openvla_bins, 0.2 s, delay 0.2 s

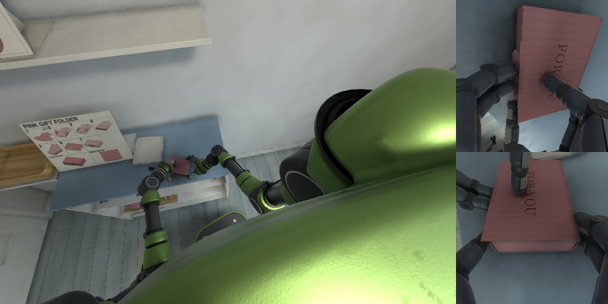R -243 91 936, -83 9 54, 18 -89 42, 86, tips 0 -50 146, 12 53 146, -12 53 147. L -304 103 909, 7 12 99, 20 -97 10, 30, tips 0 21 144, 12 -25 146, -12 -26 146. Base. Camera 893, 0 -46 -89

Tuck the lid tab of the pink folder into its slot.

128 128 128 128 128 128 144 128 128 128 128 128 128 128 128 128 127 130 122 131 130 127 43 128 128 128 128 128 128 128 128 128 128 128 128
